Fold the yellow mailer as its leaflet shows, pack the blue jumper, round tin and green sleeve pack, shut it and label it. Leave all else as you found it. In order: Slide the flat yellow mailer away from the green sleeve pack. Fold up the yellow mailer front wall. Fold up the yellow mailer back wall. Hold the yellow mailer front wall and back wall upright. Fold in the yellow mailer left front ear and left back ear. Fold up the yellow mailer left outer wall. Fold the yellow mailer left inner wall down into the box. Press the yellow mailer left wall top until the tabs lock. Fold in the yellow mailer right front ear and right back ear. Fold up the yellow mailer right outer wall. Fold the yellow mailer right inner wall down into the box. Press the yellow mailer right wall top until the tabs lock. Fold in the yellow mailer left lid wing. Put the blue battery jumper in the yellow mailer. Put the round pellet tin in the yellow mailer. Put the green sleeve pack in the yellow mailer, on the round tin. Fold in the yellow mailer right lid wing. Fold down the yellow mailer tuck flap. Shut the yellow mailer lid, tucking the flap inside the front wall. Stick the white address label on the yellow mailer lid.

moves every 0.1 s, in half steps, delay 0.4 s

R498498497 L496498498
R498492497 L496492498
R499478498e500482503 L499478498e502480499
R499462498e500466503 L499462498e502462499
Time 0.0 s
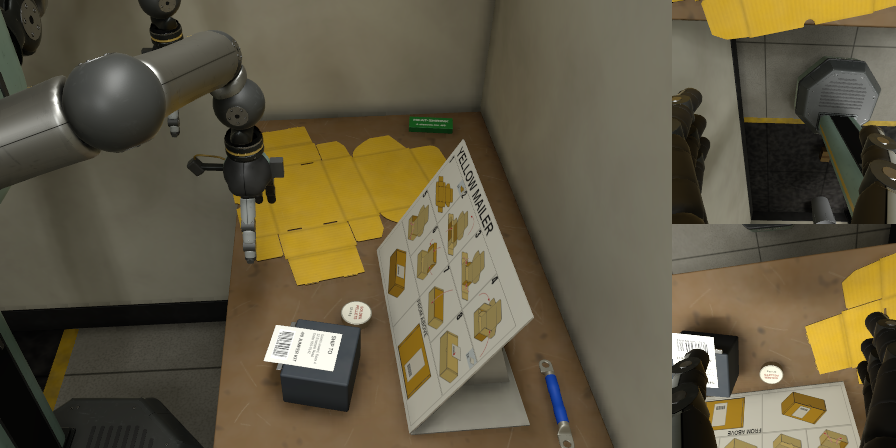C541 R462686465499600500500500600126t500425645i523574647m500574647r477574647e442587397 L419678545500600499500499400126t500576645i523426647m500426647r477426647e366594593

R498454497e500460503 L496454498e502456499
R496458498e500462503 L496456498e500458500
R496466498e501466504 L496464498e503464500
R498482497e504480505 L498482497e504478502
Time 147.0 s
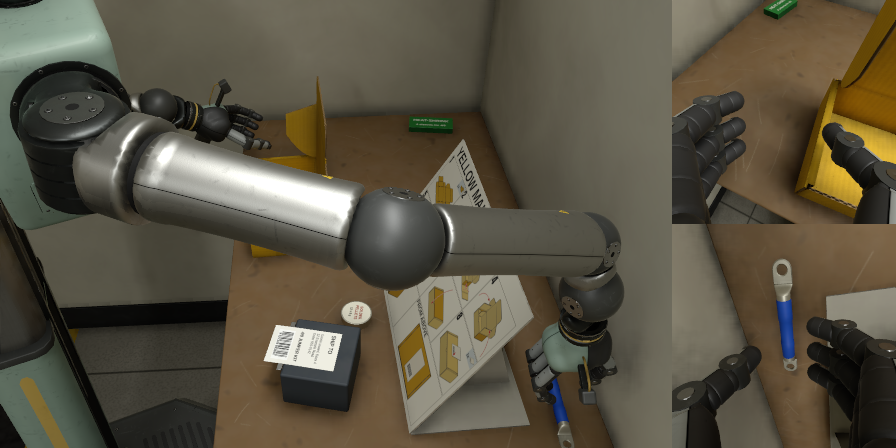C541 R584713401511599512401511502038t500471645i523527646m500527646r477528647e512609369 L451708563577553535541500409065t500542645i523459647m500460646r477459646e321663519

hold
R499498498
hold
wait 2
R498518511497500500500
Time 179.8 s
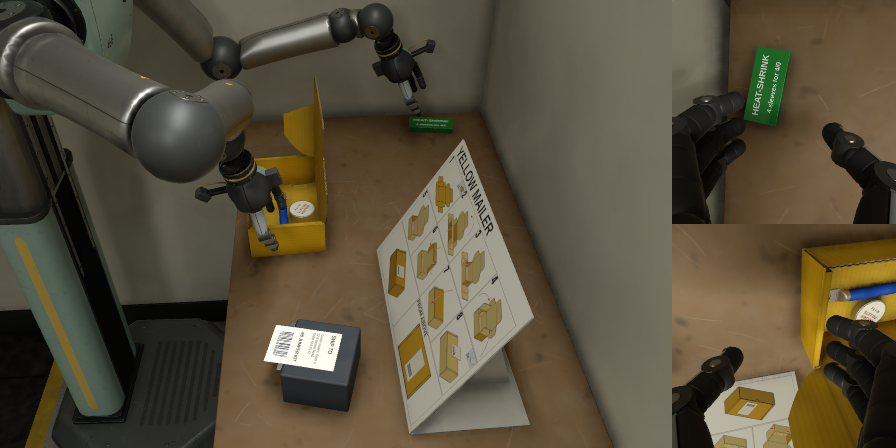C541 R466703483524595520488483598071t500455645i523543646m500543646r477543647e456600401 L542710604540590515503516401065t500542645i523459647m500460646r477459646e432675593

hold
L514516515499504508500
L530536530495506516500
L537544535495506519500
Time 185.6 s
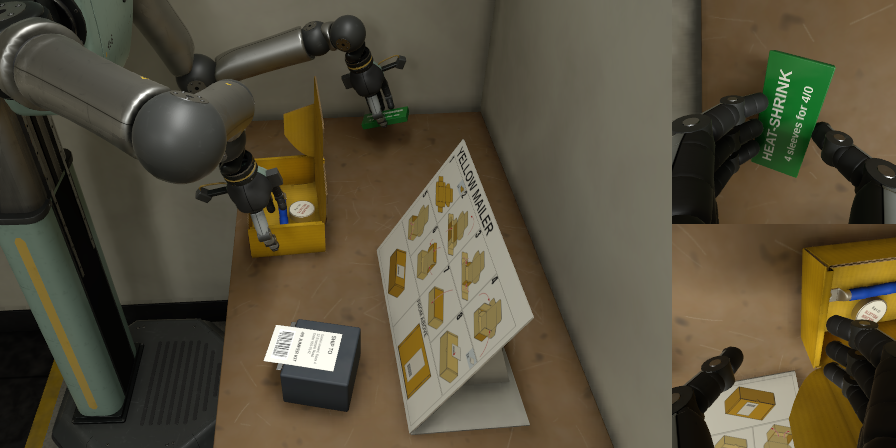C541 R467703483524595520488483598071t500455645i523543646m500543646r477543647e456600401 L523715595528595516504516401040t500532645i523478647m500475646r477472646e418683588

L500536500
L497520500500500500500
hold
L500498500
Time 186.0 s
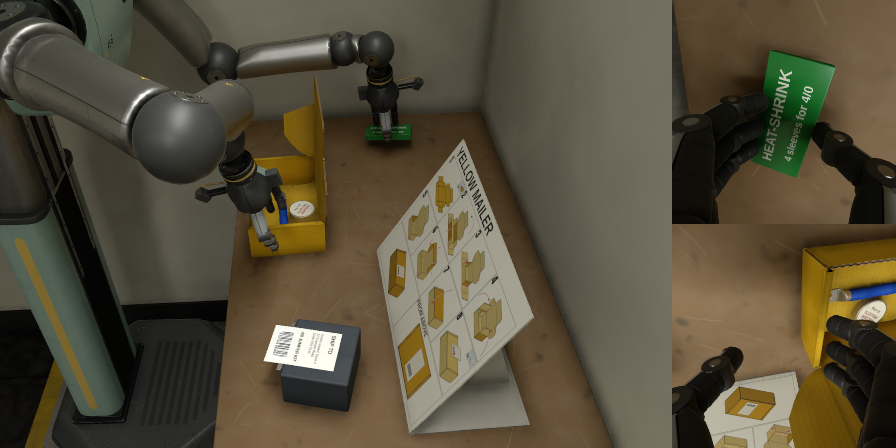C541 R466703483524595520488483598071t500455645i523543646m500543646r477543647e456600401 L525725595509597521504521402040t500532645i523478647m500475646r477472646e431677589

hold
Lt500493499i500508497r500504499
L497498500t500498500i500503499r500501500
Lt500501500i500499500r500499500
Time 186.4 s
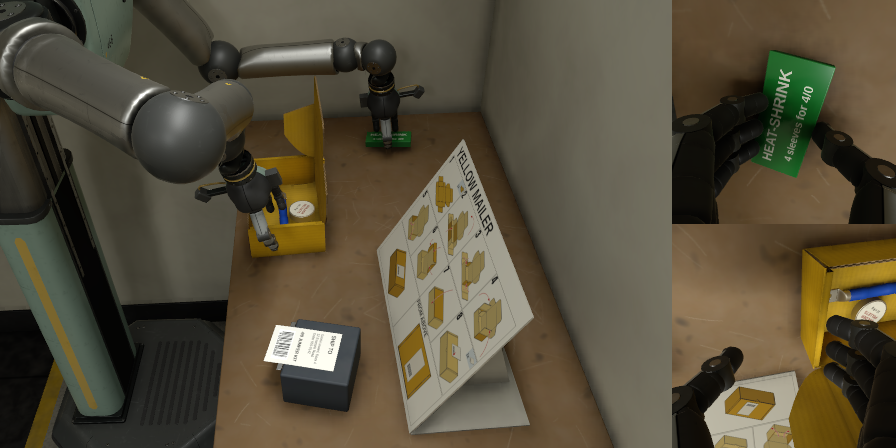C541 R466702483524595520488483598071t500455645i523543646m500543646r477543647e456600401 L525729596509597521504521402040t500532645i523478647m500475646r477472646e431676590

Lm500499500
Lt500501500i500499500m500498500r500499500
Lt500501500i500499500r500498500
Lt500503500i500497500m500496500r500496500
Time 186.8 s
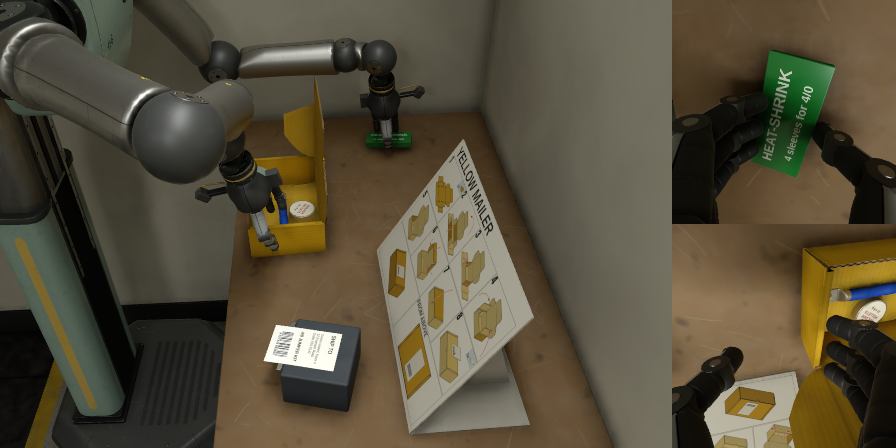C541 R466703483524595520488483598071t500455645i523543646m500543646r477543647e456600401 L525729595509597521504521402041t500533645i523478647m500474646r477471646e432676590

Lt500507500i500492499m500492500r500493500
Lt500510500i500486499m500489501r500491500
Lt500511500i500484499m500488501r500490500
Lt500507500r500493500
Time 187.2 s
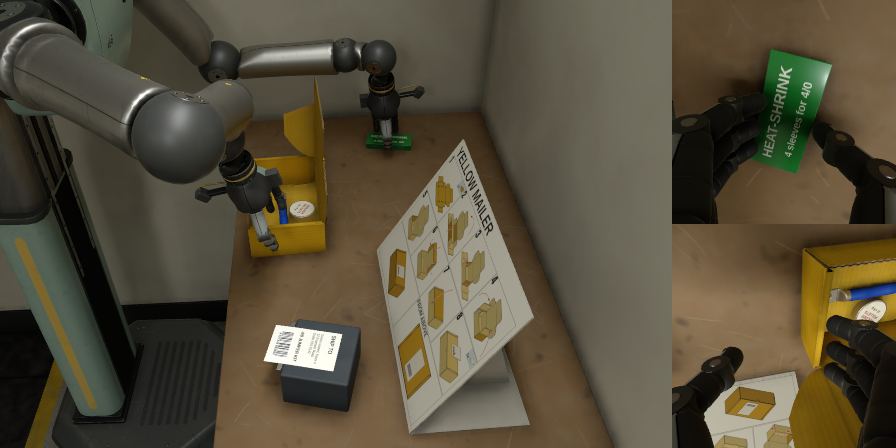C541 R466703483524595520488483598071t500455645i523543646m500543646r477543647e456600401 L525729595509597521504521402043t500534645i523476648m500473646r477470647e431676590

Lt500503500
Lt500499500
Lt500499500
hold
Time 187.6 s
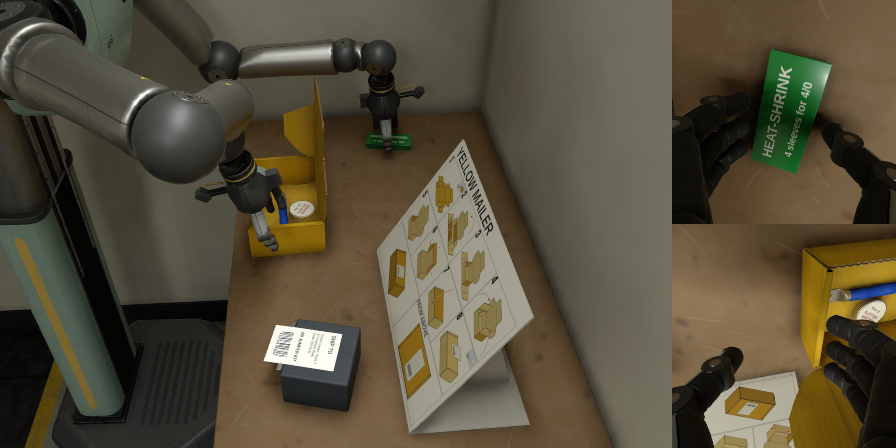C541 R466703483524595520488483598071t500455645i523543646m500543646r477543647e456600401 L525729595509597521504521402065t500543645i523462647m500461647r477460647e431676590

hold
L498498501499502498500
L498502501493506498500
L500506503486510498500
L501506504482514496500
L502506503482516496500
L501506502482514496500
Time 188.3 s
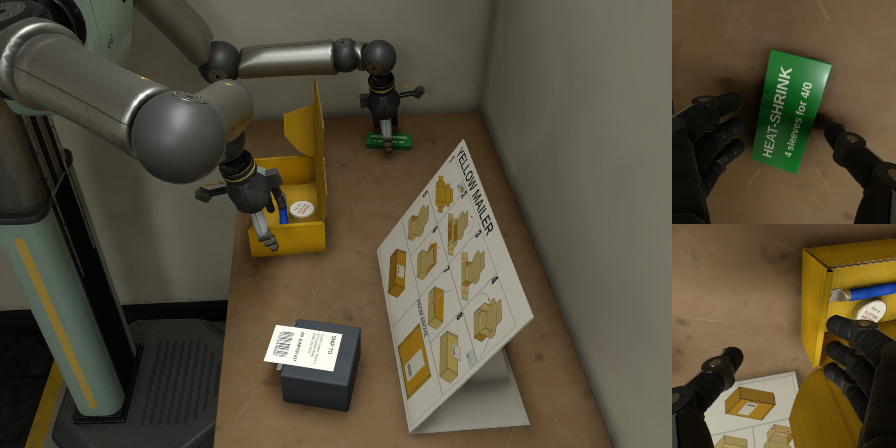C541 R466703483524595520488483598071t500455645i523543646m500543646r477543647e456600401 L526729595509597520503520402068t500544645i523458646m500458647r477458647e431676590

L501504502483512498500
L500502503489508498500
hold
hold
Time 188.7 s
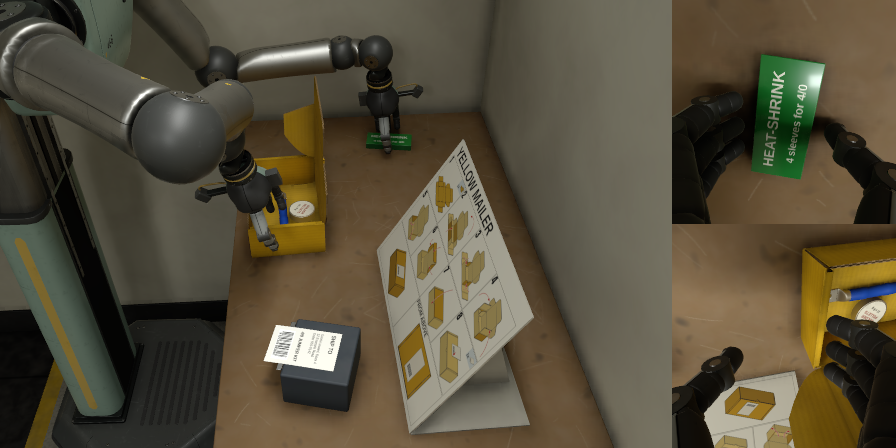C541 R466703483524595520488483598071t500455645i523543646m500543646r477543647e456600401 L526731596513599507494508400068t500544645i523458646m500458647r477458647e430678586

L498500501502498503500t500498500i500502500m500502500r500502500
L500500503502498506500t500495500i500505500m500505500r500505500
L500502503502498509500
L501500502502498509500t500495500i500505500m500505500r500505500
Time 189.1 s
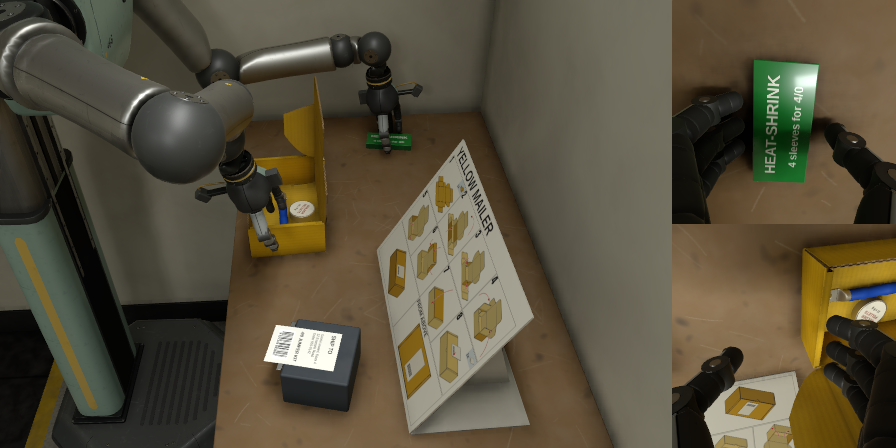C541 R466703483524595520488483598071t500455645i523543646m500543646r477543647e456600401 L527732595514599498488499401068t500544645i523458646m500458647r477458646e431677583

L498500501501498504500t500495500i500505500m500505500r500505500
Lt500495500i500505500m500505500r500505500
Lt500495500i500505500m500505500r500505500
Lt500495500i500505500m500505500r500505500
